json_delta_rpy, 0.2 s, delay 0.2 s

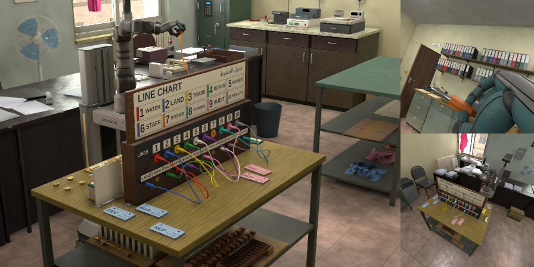R 456 18 552, 36 71 -60, 74 17 65, 2, tips 15 29 90, 15 49 91, 6 38 53. Base. Camera 2144 -2024 942, -58 75 -32, 79 61 -1

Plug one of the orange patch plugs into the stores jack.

{"arm": {"position": {"x": 5.8, "y": -18.4, "z": 20.4}, "rotation": {"roll": 0.5, "pitch": -0.9, "yaw": -0.9}, "grip": 0.00}}
